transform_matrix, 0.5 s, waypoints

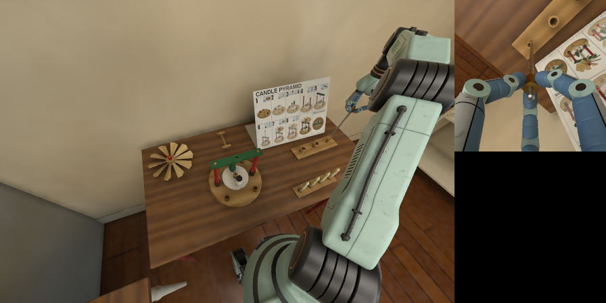R 392 -515 250, -1 0 -100, 95 30 -1, 12, tips 0 -14 146, 13 7 146, -12 7 147. Base. Camera 41 185 725, 55 -19 -82, -33 -94 0
matrix: -0.303 0.953 -0.014 0.392 0.953 0.303 0.002 -0.515 0.007 -0.013 -1.000 0.250; gripper: 0.012; thumb: 0.000 -0.014 0.146; index: 0.013 0.007 0.146; middle: -0.012 0.007 0.147
base: 0.000 0.000 0.000

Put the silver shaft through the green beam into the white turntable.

matrix: -0.394 0.919 -0.012 0.387 0.919 0.394 -0.002 -0.414 0.003 -0.012 -1.000 0.288; gripper: 0.000; thumb: 0.000 -0.001 0.140; index: -0.003 -0.002 0.137; middle: 0.005 -0.002 0.136
